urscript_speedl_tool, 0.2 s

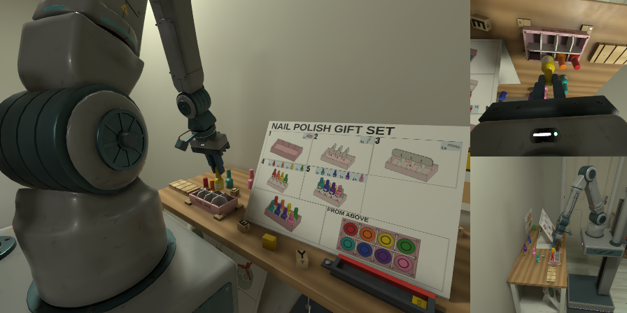R -66 216 635, 19 94 29, -83 0 55, 15. Base. Camera 341, -2 27 96, 100 6 0

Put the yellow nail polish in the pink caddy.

speedl(in_tool([0.001, -0.002, 0.013, 0.00, 0.00, 0.00]), a=5)
rq_move(255)
set_base([0.000, 0.000, 0.00])
